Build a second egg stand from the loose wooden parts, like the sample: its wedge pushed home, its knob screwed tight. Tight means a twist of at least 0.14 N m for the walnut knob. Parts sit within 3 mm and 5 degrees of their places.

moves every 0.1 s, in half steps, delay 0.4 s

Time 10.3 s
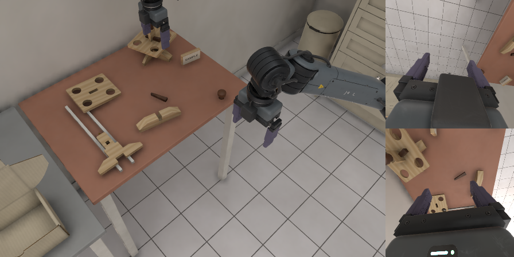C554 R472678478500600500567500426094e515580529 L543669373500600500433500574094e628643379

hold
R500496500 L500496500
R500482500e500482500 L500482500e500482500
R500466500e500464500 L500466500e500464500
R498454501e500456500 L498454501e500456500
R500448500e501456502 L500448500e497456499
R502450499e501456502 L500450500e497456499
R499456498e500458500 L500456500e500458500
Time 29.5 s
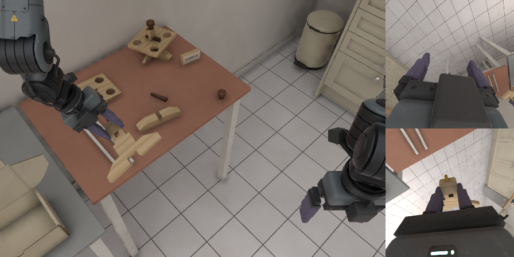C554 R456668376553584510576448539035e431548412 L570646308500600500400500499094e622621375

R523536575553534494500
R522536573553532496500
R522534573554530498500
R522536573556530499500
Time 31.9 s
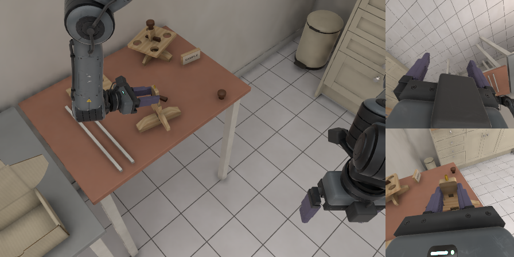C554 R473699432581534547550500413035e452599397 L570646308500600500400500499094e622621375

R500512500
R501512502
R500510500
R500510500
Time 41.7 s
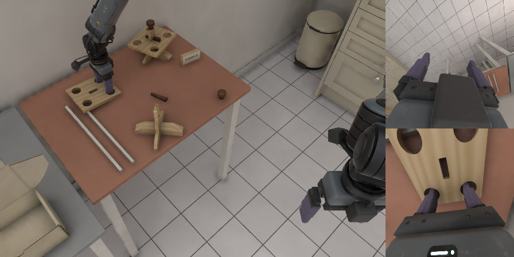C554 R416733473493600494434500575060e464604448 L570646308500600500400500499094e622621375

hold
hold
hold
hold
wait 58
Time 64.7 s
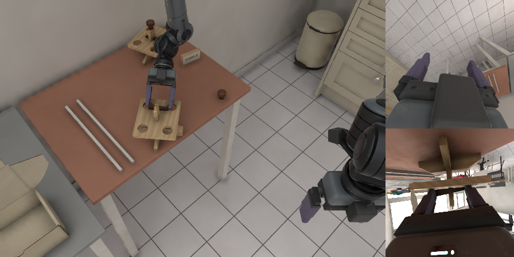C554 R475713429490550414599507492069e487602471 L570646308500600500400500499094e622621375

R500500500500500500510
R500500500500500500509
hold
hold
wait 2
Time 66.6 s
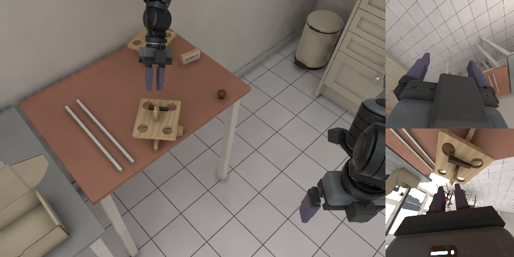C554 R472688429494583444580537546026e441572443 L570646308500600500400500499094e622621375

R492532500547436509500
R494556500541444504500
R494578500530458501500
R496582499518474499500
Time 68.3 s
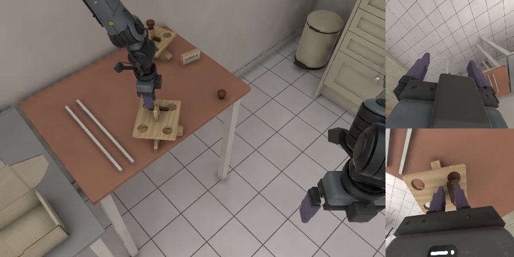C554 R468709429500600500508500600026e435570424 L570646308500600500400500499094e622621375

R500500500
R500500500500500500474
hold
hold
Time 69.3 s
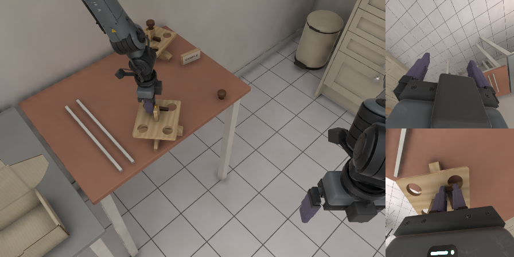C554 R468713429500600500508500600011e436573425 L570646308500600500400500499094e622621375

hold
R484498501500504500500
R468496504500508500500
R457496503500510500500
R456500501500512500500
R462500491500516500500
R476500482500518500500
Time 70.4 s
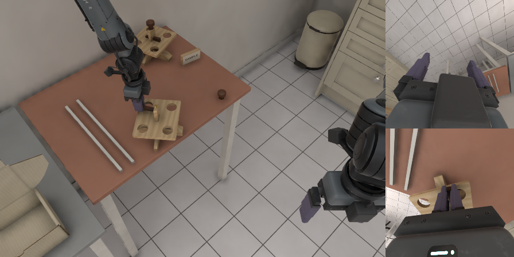C554 R457713428500600500521500598011e435570423 L570646308500600500400500499094e622621375

hold
R500500500
hold
hold
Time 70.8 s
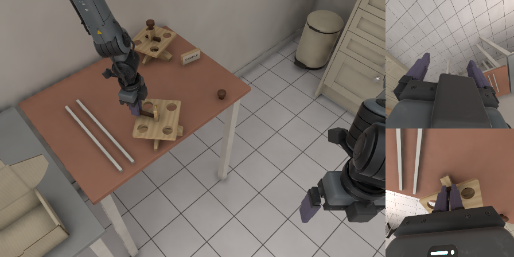C554 R456713424500600500528500596011e435570423 L570646308500600500400500499094e622621375

R502500499
R504500499498500501500
R506500500
R507500502
R504500501
R503500501
R502500499500496500500
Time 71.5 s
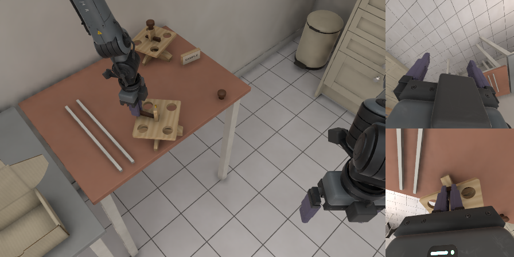C554 R457713424500600499528501596011e435570423 L570646308500600500400500499094e622621375

R505500496500490500500
R507500489500482500500
R509500487500478500500
R509500487500478500500
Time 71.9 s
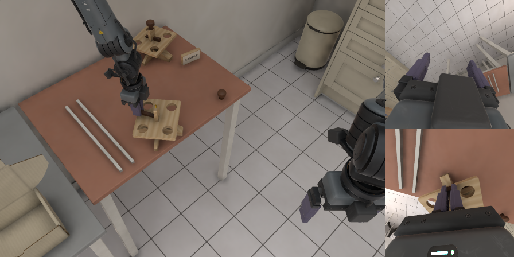C554 R458713424500600499528501596011e435570423 L570646308500600500400500499094e622621375

R511500488500482500500
R515502493500490500500
R514502498500496500500
R514500498
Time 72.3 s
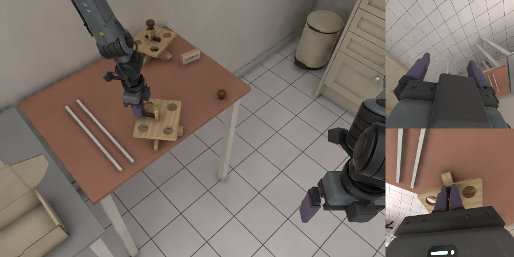C554 R459713422500600499515501599011e435570422 L570646308500600500400500499094e622621375

R510500499500500500510
R506500500
R502500499
hold
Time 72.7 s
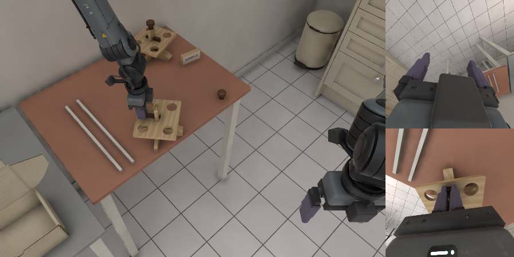C554 R462713421500600499507501600011e435571423 L570646308500600500400500499094e622621375

hold
hold
R498500501
R484500503
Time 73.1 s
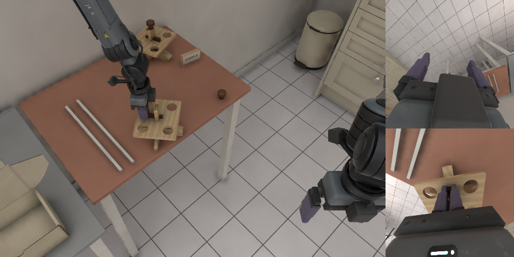C554 R463713421500600499508501600021e436572423 L570646308500600500400500499094e622621375

R471500503
R469500501
R475500501
R486500502
hold
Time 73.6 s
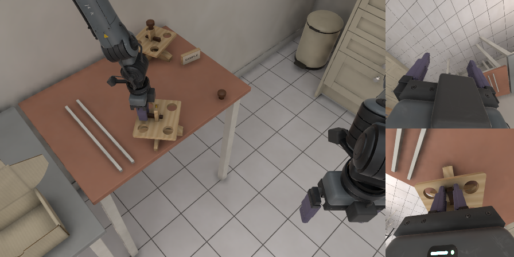C554 R461713421500600499508501600021e435571422 L570646308500600500400500499094e622621375

hold
R500500500500500500479
hold
hold
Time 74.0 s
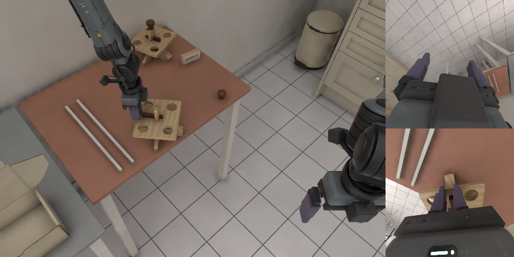C554 R457713421500600499508501600021e435570422 L570646308500600500400500499094e622621375

hold
hold
hold
hold
R506500500
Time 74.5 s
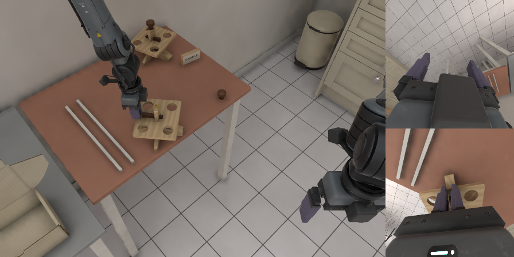C554 R457713421500600499508501600000e435570422 L570646308500600500400500499094e622621375

R510500499
R514500498
R514500498
R513500500
R511500501
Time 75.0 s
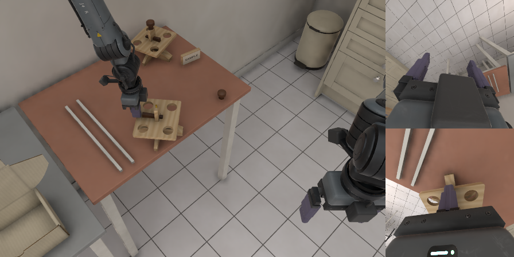C554 R457713421500600499508501600000e435570422 L570646308500600500400500499094e622621375

R506500500
R504500499
hold
R502500499
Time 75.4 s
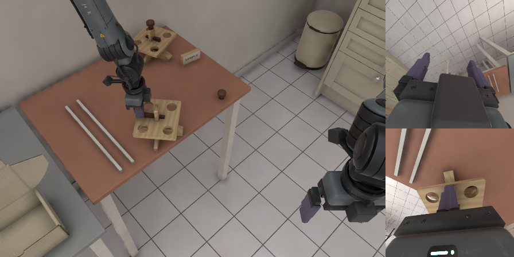C554 R460713421500600499508501600000e435571422 L570646308500600500400500499094e622621375

hold
hold
hold
R492480500
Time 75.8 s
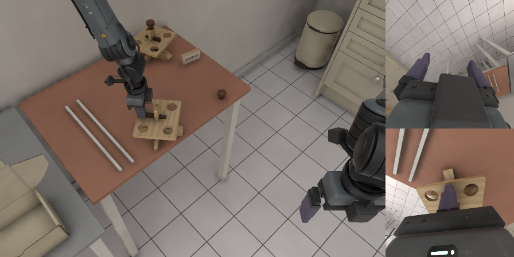C554 R461713421500600499508501600000e435571422 L570646308500600500400500499094e622621375

R486458502500500500540
R492430509500496500540
R512414519500490500540
R544422535500480500540
R577444547500472500540
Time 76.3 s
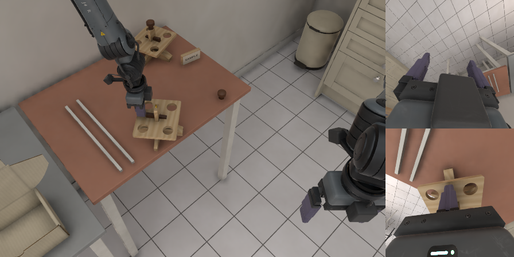C554 R460708421500600499508501600000e434567420 L570646308500600500400500499094e622621375

R599468555500470500531
R603486556500468500500
R605500556500468500500
R604510554500468500500
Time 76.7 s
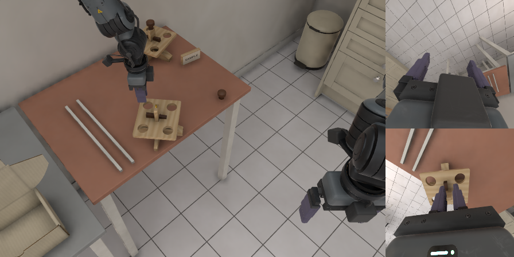C554 R468692428500600499494501600033e432556415 L570646308500600500400500499094e622621375

R604518552500468500500
R602526552500468500500e550578589
R602534552500470500500
R599542551500470500500
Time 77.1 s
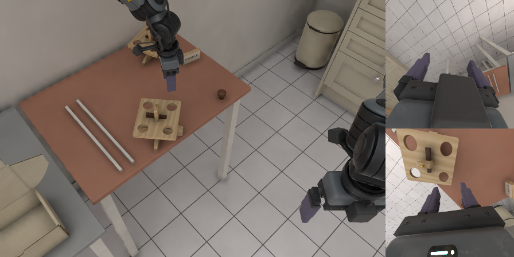C554 R491691440500600500470500595050e435569428 L570646308500600500400500499094e622621375

R598550545500470500500
R591560543500472500500
R576570537500478500500
R559574528500484500500
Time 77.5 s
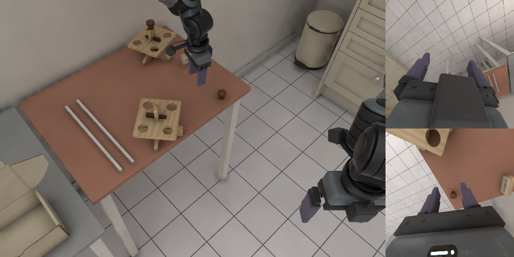C554 R513699452500600500449500586050e449586446 L570646308500600500400500499094e622620375

R534562517500490500500
R514544506
R503522501500498500500
R500506500
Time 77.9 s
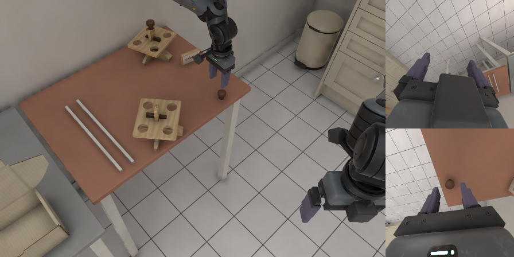C554 R530714460500600500435500576050e466601455 L570646308500600500400500499094e622620375

R501500502
hold
hold
R498516501
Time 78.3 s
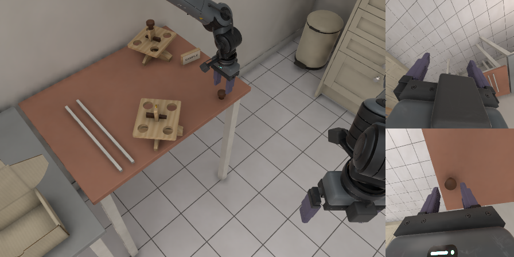C554 R532720461500600499433500574050e470605455 L570646308500600500400500499094e622620375

R499532503502500499500
R501538502
R498536501
R500530500
R500522500
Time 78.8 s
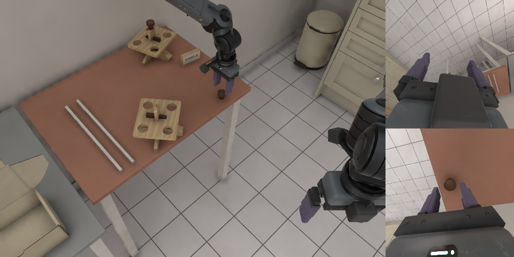C554 R532723461500600500433500574050e472606455 L570646308500600500400500499094e622620375

hold
R500502500
hold
R500500500500500500460
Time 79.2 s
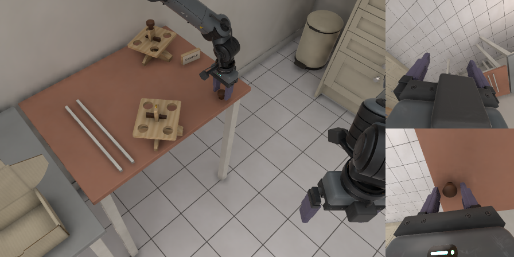C554 R532730461500600500433500574050e475609454 L570646308500600500400500499094e622620375

R500500500500500500460
R500500500500500500460
R500500500500500500460
R500500500500500500467
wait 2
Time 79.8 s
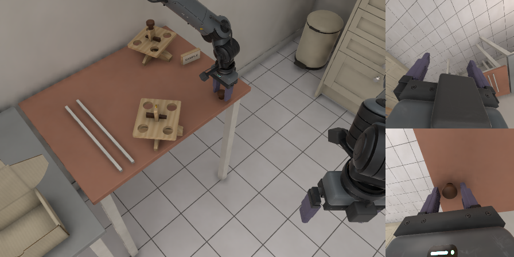C554 R532730461500600500433500574037e475609454 L570646308500600500400500499094e622620375

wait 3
R500478500
R495454497500498500500
R474436485500492500500
R452426467500486500500
R431424452500480500500
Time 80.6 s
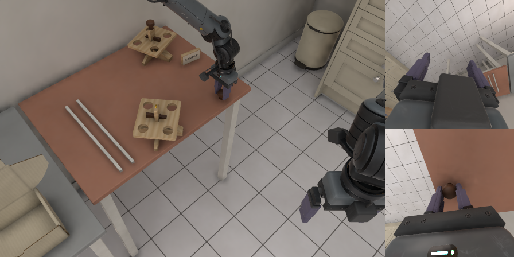C554 R532730461500600500433500574032e474608454 L570646308500600500400500499094e622620375

R420432443500476500500
R414440437498472501500
R410446433498472501500
R409452434499472498500
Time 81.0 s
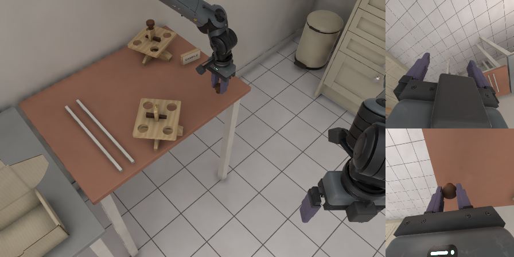C554 R525715456500600501427500569032e459598449 L570646308500600500400500499094e622620375

R407456435499472498500
R406458433500470500500
R409462434500470500500
R412470437500474500500
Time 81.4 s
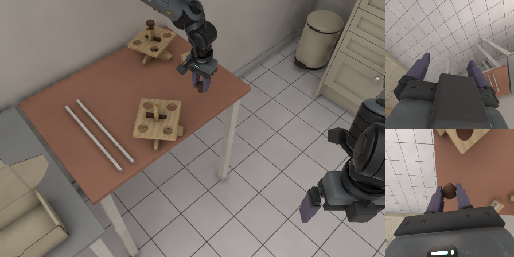C554 R506702443500600500415500553032e442582435 L570646308500600500400500499094e622620375

R420480445500476500500
R441494459502482499500
R462506472500488500500
R482506489
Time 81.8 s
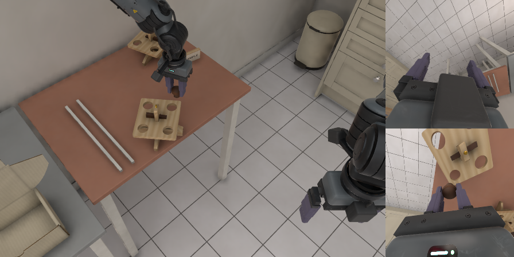C554 R486693428500600500405500532032e433563419 L570646308500600500400500499094e622620375

R495502497
hold
hold
hold
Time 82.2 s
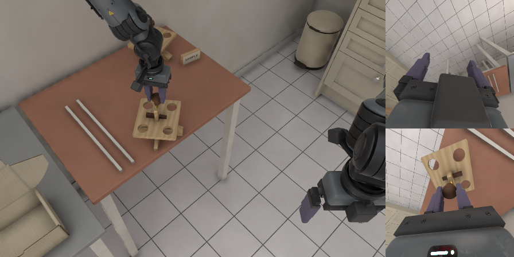C554 R474692420500600500402500521032e432557415 L570646308500600500400500499094e622620375

R500504500500478500500
R500506500502454499500
R500506500502430499500
R497506499500412500500
R498504501500404500500
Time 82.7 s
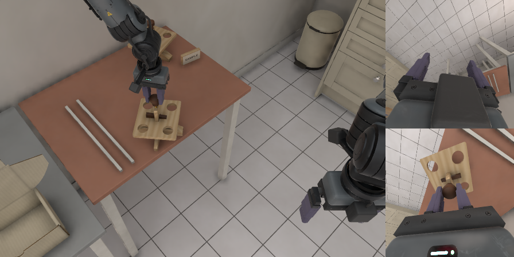C554 R474693420500600500401500514032e432558415 L570646308500600500400500499094e622620375

R500504500500402500500
R500504500500408500500
R500504500500420500500
R500504500500452500500
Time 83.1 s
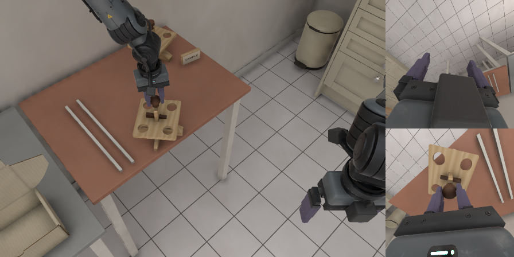C554 R474694420500600501411500454032e432559415 L570646308500600500400500499094e622620375

R500506500
R500506500
R500504500500508500500
R499502498500550500500
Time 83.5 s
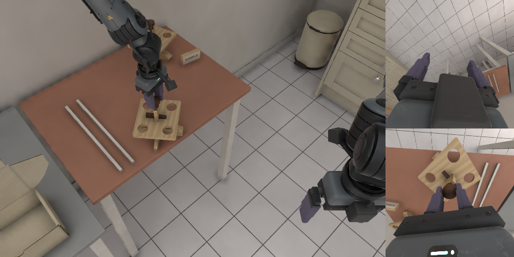C554 R474695420500600501449500414032e432560416 L570646308500600500400500499094e622620375

R497502499500594500500
R497502499500614500500
R499502498500618500500
R499502498500618500500
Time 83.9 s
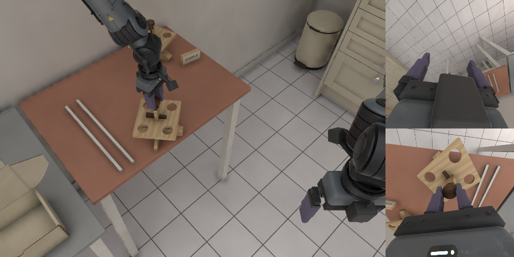C554 R474696420500600501437500423032e432560416 L570646308500600500400500499094e622620375

R499502498501620502500
R499502498501620502500
R499502498501620502500
R499502498501618502500
